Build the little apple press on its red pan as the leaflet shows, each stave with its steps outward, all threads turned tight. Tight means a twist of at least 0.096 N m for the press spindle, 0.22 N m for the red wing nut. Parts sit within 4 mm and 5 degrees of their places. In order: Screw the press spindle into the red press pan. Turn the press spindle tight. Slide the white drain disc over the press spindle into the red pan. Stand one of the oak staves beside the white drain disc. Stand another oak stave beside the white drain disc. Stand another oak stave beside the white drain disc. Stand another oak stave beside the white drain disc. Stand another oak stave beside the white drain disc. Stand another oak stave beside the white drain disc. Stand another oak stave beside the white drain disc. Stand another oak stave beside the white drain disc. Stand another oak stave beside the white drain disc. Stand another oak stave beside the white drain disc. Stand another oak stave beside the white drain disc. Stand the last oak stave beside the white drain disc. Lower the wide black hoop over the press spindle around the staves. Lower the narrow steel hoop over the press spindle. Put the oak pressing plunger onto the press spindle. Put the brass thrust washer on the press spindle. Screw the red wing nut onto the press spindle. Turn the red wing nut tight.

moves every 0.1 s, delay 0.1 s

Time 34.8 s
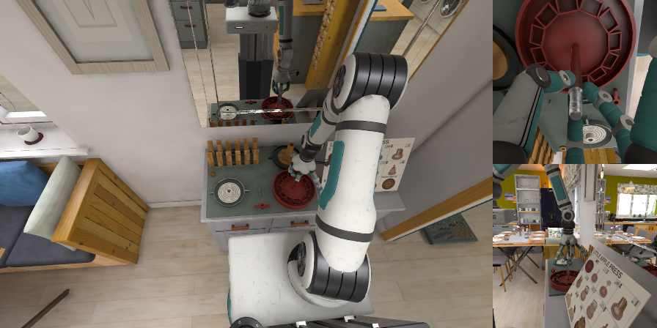C556 R556711378500600500405500468011t500487645i607465634m509511646r493511645l393465635e548557334

R500498500500552500500i494502505m486484487r511484487l506502505
R500498500500552501500t500521485i494502504
R500498499500552501500i495502503
R500498500500552500500
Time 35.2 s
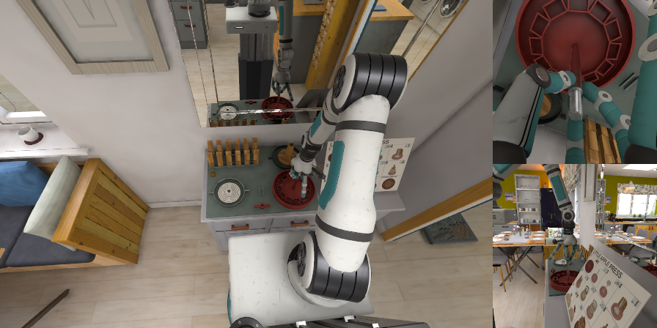C556 R556711378499600500411500546010t500487645i600467640m509510646r493510645l399467639e548557334

R499498500500552500500i495502503
R499498500500552500500i494502503
R500498500500552500500
R500498500500551500500i496501502
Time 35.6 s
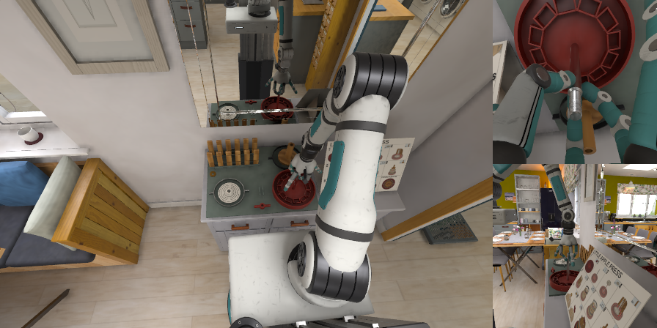C556 R555711378500600500471500596010t500487645i594470643m508510646r492510645l400467640e548557334

R500498500500552500500i496501502m487485487
R500498500500552500500
R500498500501552500500
R500498501501552500500
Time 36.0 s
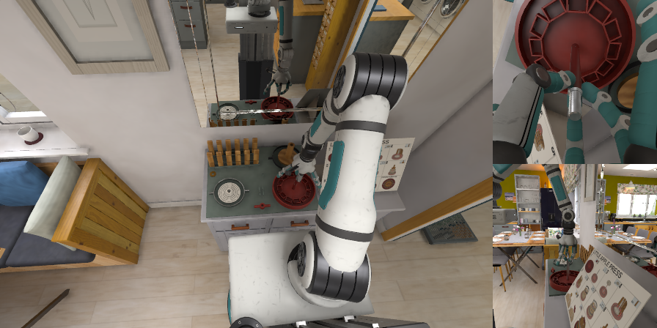C556 R556711378500600500548501588010t500487645i590471645m508511646r492510645l400467640e548557334

R500498501500552500500
R500498500500552500500
R500498500500552500500
R500498500500552500500
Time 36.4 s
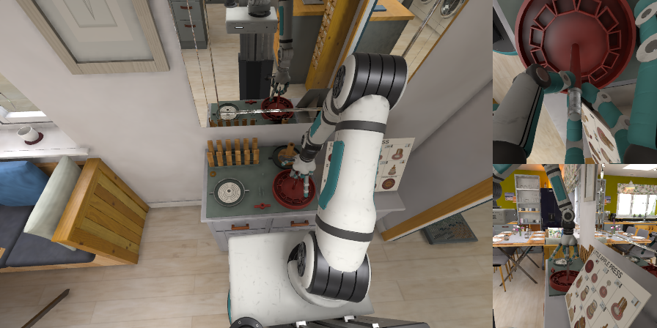C556 R556711378500600500596500527010t500488645i589471645m508511646r492510645l400467640e548557334

R501498500501552500500
R501498500501552500500
R500498500500552500500
R500498500500552500500
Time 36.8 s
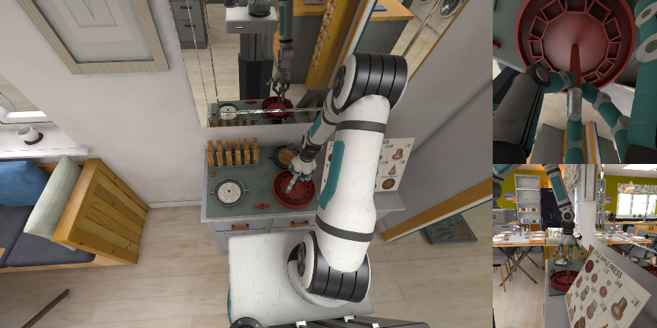C556 R556711378500600500587500450010t500488645i589471645m508511646r492510645l400467640e548557334

R500498500500552500500
R500498500500552500500m488483487r513484487
R500498500500551500500
R500498500500538500500
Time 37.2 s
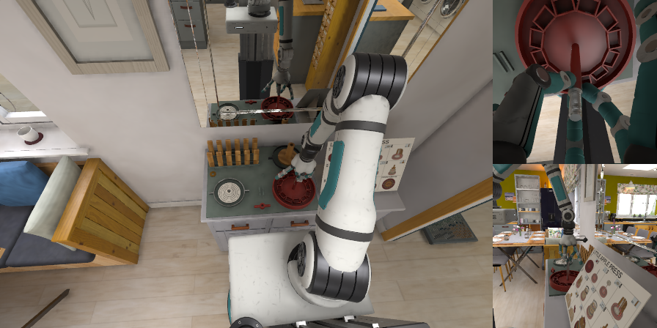C556 R555711378500600500525500403010t500488645i589471645m508511646r492511645l400467640e548557334

R501498499500517500500
hold
hold
hold
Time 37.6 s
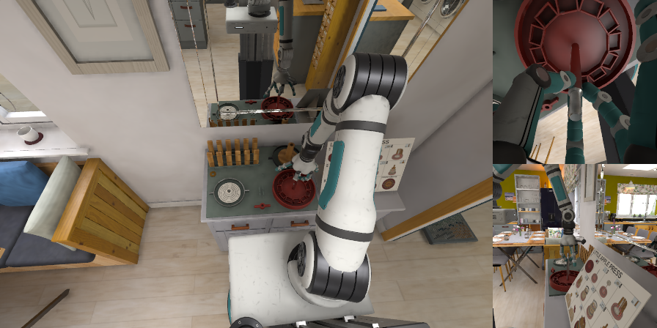C556 R556711378500600500501500400010t500488645i589471645m508511646r492511645l400467640e548557334

hold
hold
R501497499
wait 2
R500497499501497500500t500515490m491488491r509488491
R500497499501491500500t500505498m497496498r503496498
R501497499500475500500t500499500m501500500r500501500
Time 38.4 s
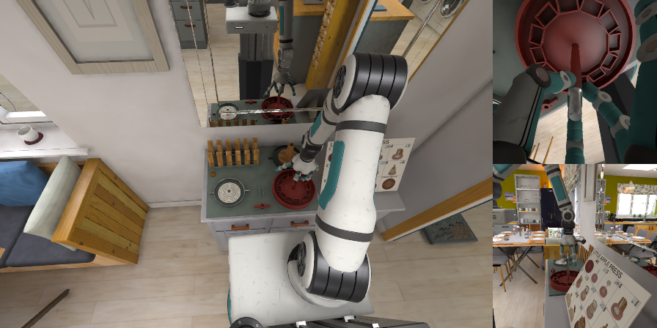C556 R556711377500600500505500400010t500487645i589471645m508511646r492511645l400467640e548557334

R501497500500457500500
R501498500500449500500t500500499m501500499r500501499
R500499499500448500500t500499499m500500499
R500500499500448500500t500497499m502502499r499502499
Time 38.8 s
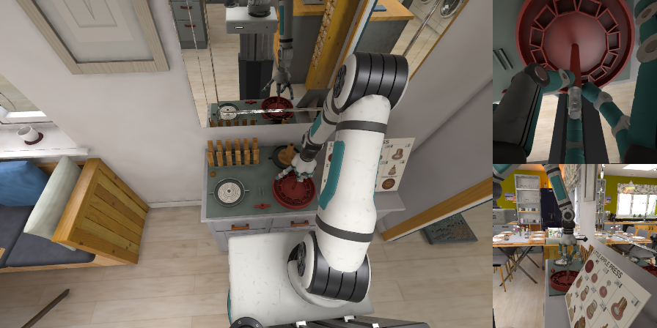C556 R556711378500600500564500423015t500486645i589471645m509512646r490513646l400467640e548556334

R501500499500448500500t500497500
R501499499500449500500t500498500
R500499499500449500500t500499501i507498497m501502501l496499497
R500499499500448500500t500498501i513496492m501502501r499501501l493498495
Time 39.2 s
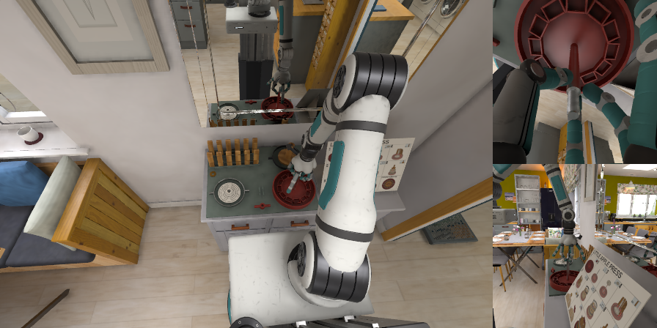C556 R556711378500600500600500491019t500483645i590471645m511514645r489514645l400467640e548556334

R500500499500448501500t500498501i514495491r499502501l490497492
R501500499500448501500t500498501i512496491l492497493
R501499499500448500500i511496492m500501501l496499496
R500499499501448500500t500499501i508497493l496499496
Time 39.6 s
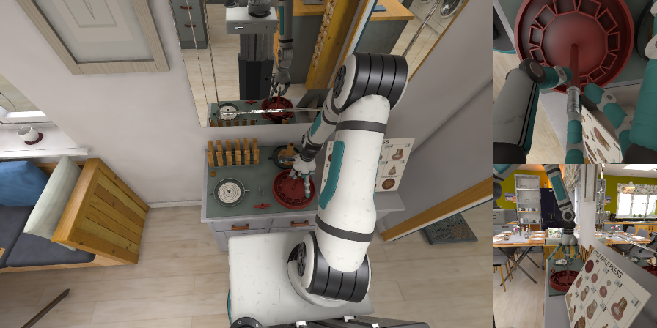C556 R556711378500600500576500565023t500481646i605466635m512516646r488516646l391464633e548557334

R500499499500448500500i505498495
R501499499500448500500i503499497l498499498
R500499499500448500500l498499498
R500499499500448500500
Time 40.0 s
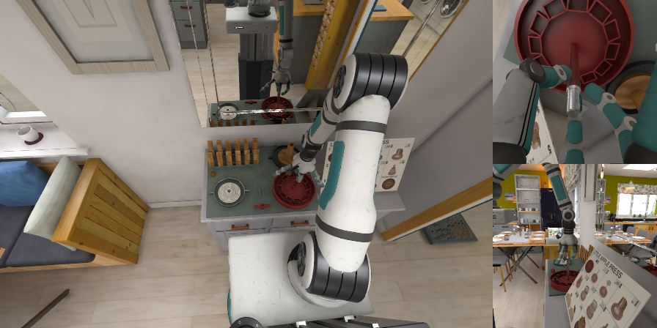C556 R556711378500600500506500600024t500480647i612463629m512516647r488516646l392465634e548557334

R500499499500448500500
R501499499501449500500l496499496
R501500499501448500500
R500499499500448500500l497499498
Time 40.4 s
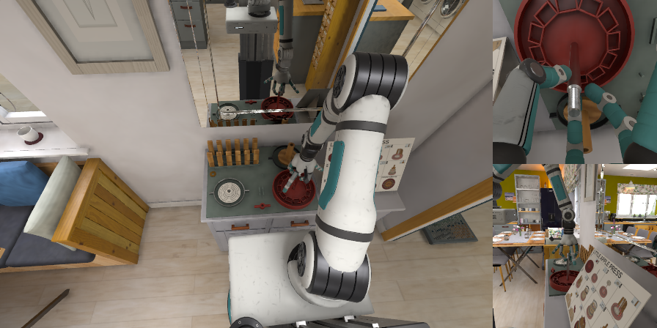C556 R556711378500600500433499575024t500480647i613463629m512516647r488516646l392465634e548556334

R500499498500448500500
R500499499500448500500l496499496
R501499499500448500500l496499496
R501499499500448500500l497499497
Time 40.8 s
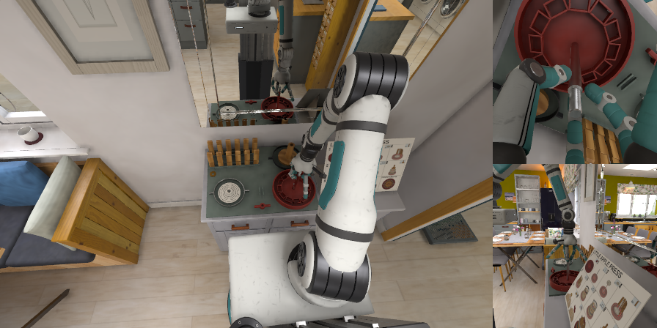C556 R556711378500600500400500504024t500480647i613463629m512516647r488516646l389464631e548557334

R500499499501449500500
R500500499501449500500
R500500498500448500500
R501499498500458500500
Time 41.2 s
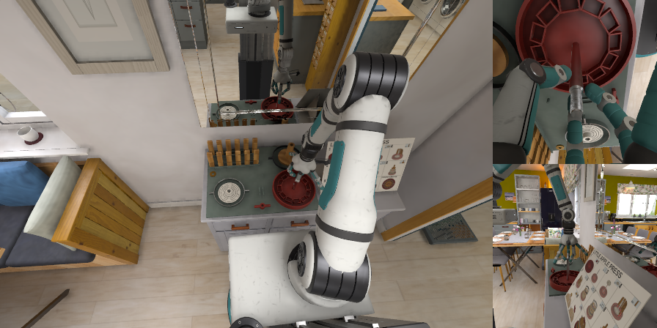C556 R556711378500600500427500432024t500480647i613463629m512516647r488516646l387463629e548557334

R501499499500479500500
hold
hold
hold
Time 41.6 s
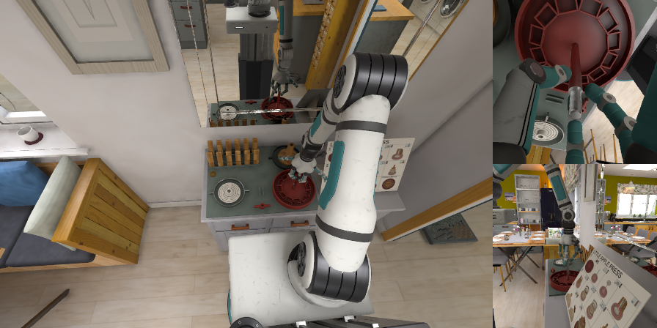C556 R556711378500600500449499414024t500480647i613463629m512516647r488516646l387463629e548557334

hold
hold
R500500499
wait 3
R500499499501502500500t500504500m498497500r501498501
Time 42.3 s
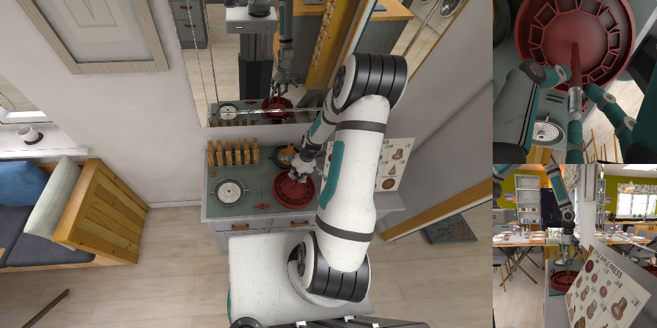C556 R556711378500600500449499414024t500480647i613463629m512516647r488516646l387463629e548557334

R500499499501504500500t500506500m497495500r502497501
R501499499500505500500m496495500r503496500
R501499499500508500500t500505500m496495500r504495500
R500500499500525500500t500501499m499498499r501499499
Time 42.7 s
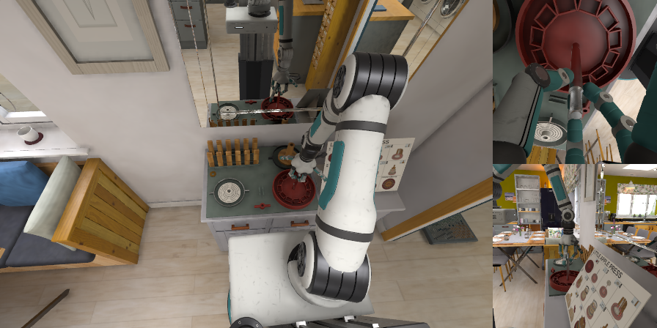C556 R556711378500600500444500417015t500485647i613463629m509513648r490513647l387463629e548557334

R500500499500542500500t500507496i497501503m496494496r503495497l503501503
R500500499500549500500t500511493i495502505m493492493r505493494l506502505
R500499500500551500500t500513492i494502505m491491492r506492494l506502505
R500499500500552500500t500514491i494502505m490490491r507491493l506502505
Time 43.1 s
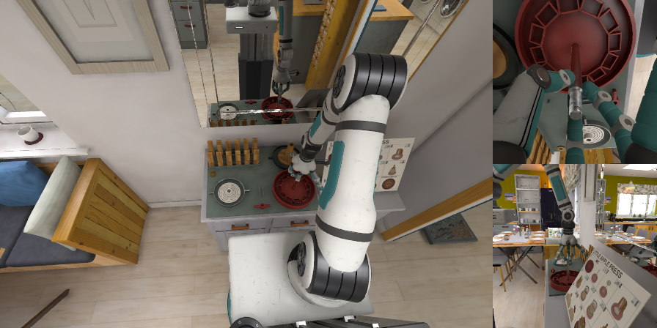C556 R556711378500600500406500466011t500487646i610464632m509511647r492511645l391465632e548557334

R500498499500551500500t500517489i494502505m488487490r508489492l506502505
R500498499500551500500t500519488i494502505m487486489r509487491l506502505
R500498500500551500500t500520487i494502504m487486488r509487490l506502504
R500498500500551500500i494502504l506502504
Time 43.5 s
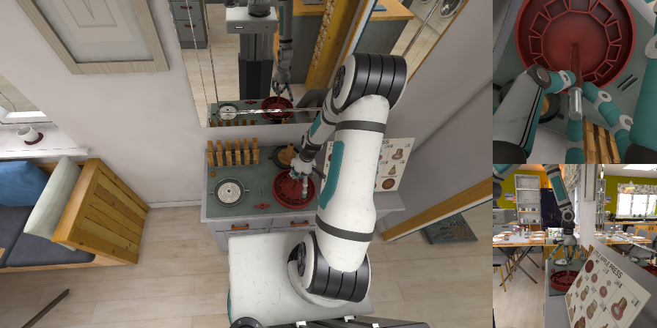C556 R556712378500600500410500543010t500487646i603466638m509511646r492511645l398467638e548557334

R500498500501551500500i494502504r509488491l507502504
R500498500501551500500t500519487i493502504l507502504
R500498500500551501500m488486489l506502503
R500498500500551501500l505502503
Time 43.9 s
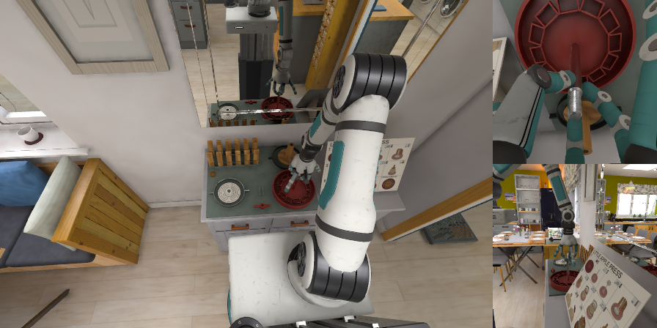C556 R556712378500600500466500594010t500487646i595469643m508511646r492510645l406469643e548557334

R500498500500551500500i497501502r510488491l504501502
R500498501500551500500i497502502
R500498501501551500500
R500498501501551500500i499500500m485487488r508487491
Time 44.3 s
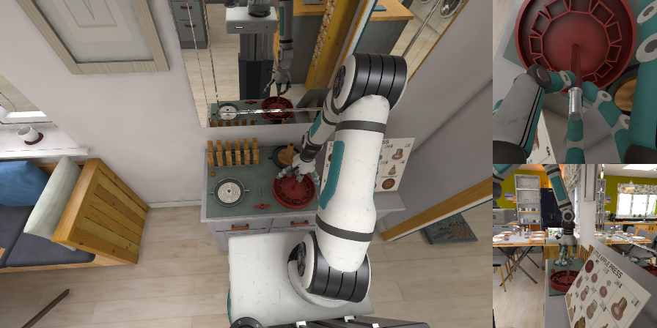C556 R556712378500600499542501591010t500487646i591471645m510510646r494511645l410471645e548557334

R499498501500551500500
R499498501500552500500m482489488r504485491
R500498501501552500500i499501500
R501498500501551500500t501517490m484494491r502483492
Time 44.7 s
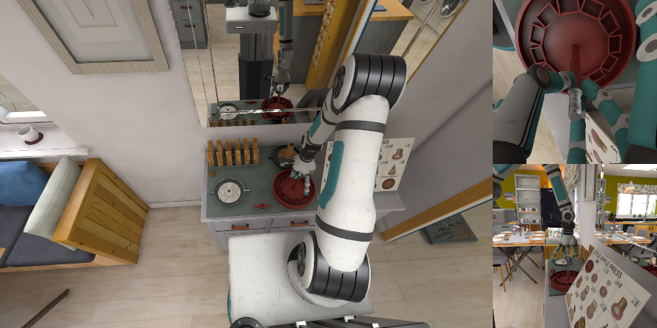C556 R555712378500600500594500534010t500488645i590470645m510507645r496514645l410471645e548557334

R502498498500549500500t501514491m486497493r501484492l501501500
R501498496499546500500t501515490r502481490
R501498495499541500500t501516489m487497494r502479489
R500498494500533500500t501515490m488498495
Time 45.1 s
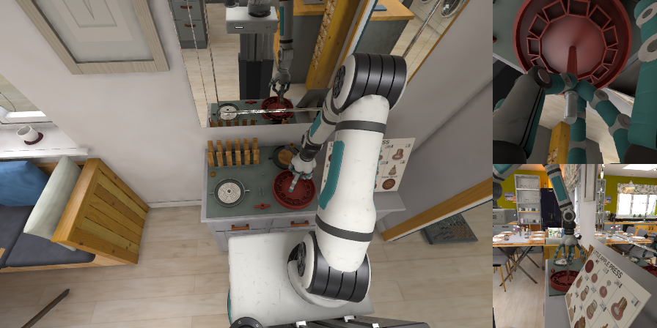C556 R556712378500600500593500464005t500491644i589472645m506505643r497514645l412471645e548557333

R499498493500519501500t501514490m488500495r500478488
Rt501513491m489501496
R498498493499501500500t501513492m489502497r499478489
Rt502513491m489503497
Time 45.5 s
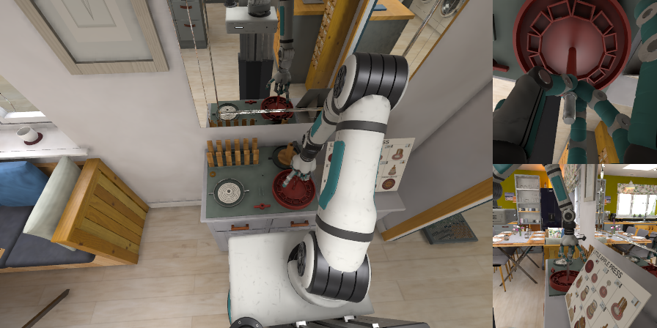C556 R556712378500600501582501443003t500491643i589471645m506503643r497514645l411471645e548557333

Rt502513491r498477488
Rt500498498i507497496m504506501r496497498l505501501
Rt500490499i513495492r496506500l512503504
Rt500490499i514495491m504506501l517505505
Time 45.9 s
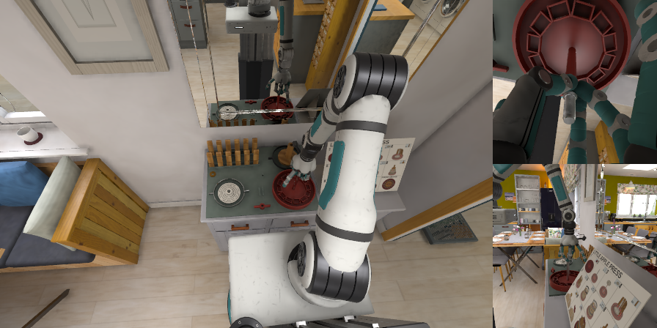C556 R556711378500600501582501442007t500489643i592470643m507505643r497515644l414472646e548557333

R498499496t500489499i513496491m509513507r496506500l517506505
Rt500488500i512496491m509514506r496506499l517506503
Rt500493502m509514506r495505499l517506502
Rt500495503m509515504r492506501l517506501
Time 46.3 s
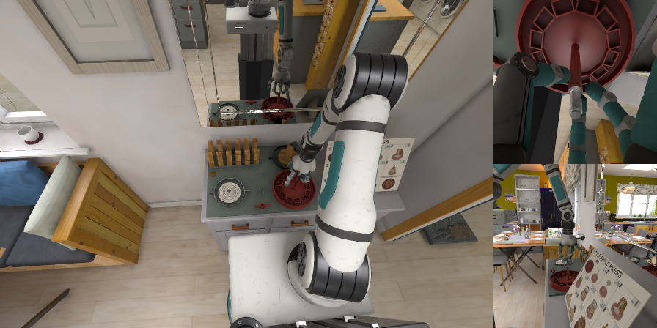C556 R556711378500600500582500442034t500474642i609465632m517519649r492521644l435479651e548557334

Rt500497503m509515503r492504502l517506500
Rm509515502r494502502l517505499
Rm510515502r497500502l517505498
Rt500499501i500500499m510515500r498499501l517505497
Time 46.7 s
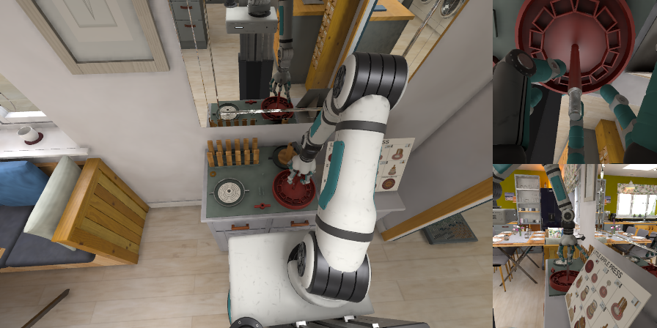C556 R556711378500600500582500443055t500470646i611464630m528537653r483526646l456486651e548557334

Rm510515500l516505496
Rm510515498l516505495
R501498499m510515497l515505494
R501492499m511515496l515505493
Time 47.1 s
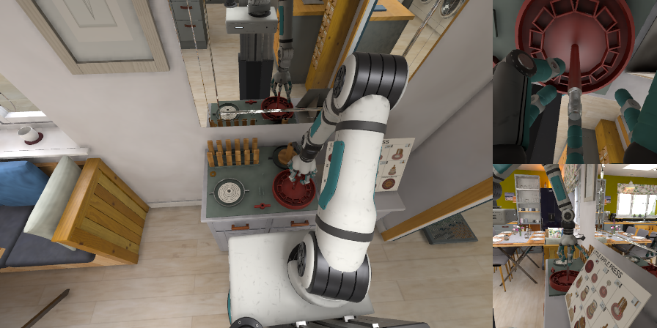C556 R556711378500600500582500443070t500470647i610464630m540555653r482525646l475492646e548557334

R500483499m511514495l514505492
R500474499m510514494l514505491
R500469499m510514493l513504491
R501468500m509513492l513504490
